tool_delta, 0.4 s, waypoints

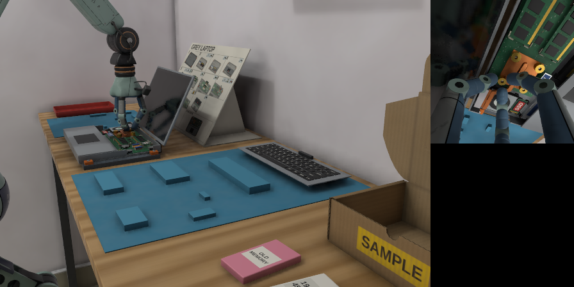R -268 305 1249, -1 100 -1, -93 -1 -36, 17, tips 0 -17 146, 14 8 146, -14 8 146. Base. Camera 345, 0 28 96, 100 2 0

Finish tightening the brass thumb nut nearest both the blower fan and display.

R500500503500500500488t500505500i494497500m506497500 B500500500
